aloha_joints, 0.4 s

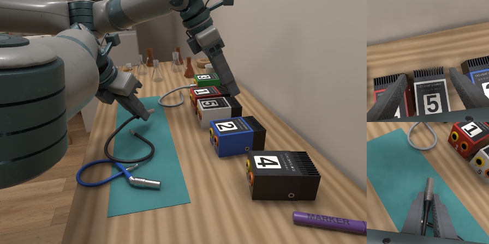R joints 80 10 -94 104 -129 65 55, 598 169 47, 39 42 -82, 74 -68 0, 17. L joints 77 22 -66 73 55 -84 -139, 841 153 110, 44 -3 -90, -6 -100 0, 85. Torso joints 644. Camera 609 -478 353, 14 87 -47, 98 -18 -5
[1.338, 0.388, -1.158, 1.269, 0.958, -1.461, -2.418, 0.66, 1.395, 0.169, -1.632, 1.822, -2.258, 1.133, 0.956, 0.13, 0.644]

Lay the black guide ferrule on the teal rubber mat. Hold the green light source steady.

[1.337, 0.389, -1.158, 1.269, 0.957, -1.460, -2.418, 0.66, 1.355, 0.163, -1.657, 1.786, -2.293, 1.096, 0.933, 0.26, 0.645]
